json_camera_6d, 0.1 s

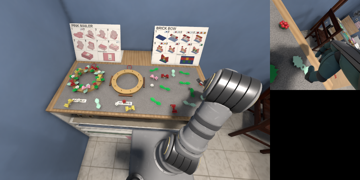R 484 47 699, 0 58 81, 97 -20 15, 17, tips 14 19 91, 14 60 91, 5 37 62. Base. Camera 1503, 0 -58 -81
{"arm": {"position": [0.484, 0.047, 0.699], "rotation": [-0.249, -0.788, 0.563, 0.968, -0.201, 0.148], "gripper": 0.017, "thumb": [0.014, 0.019, 0.091], "index": [0.014, 0.060, 0.091], "middle": [0.005, 0.037, 0.062]}, "base": [0.000, 0.000, 0.000]}

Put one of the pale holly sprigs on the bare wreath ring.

{"arm": {"position": [0.487, 0.052, 0.704], "rotation": [-0.227, -0.792, 0.566, 0.974, -0.187, 0.128], "gripper": 0.017, "thumb": [0.014, 0.019, 0.091], "index": [0.014, 0.061, 0.091], "middle": [0.005, 0.037, 0.062]}, "base": [0.000, 0.000, 0.000]}
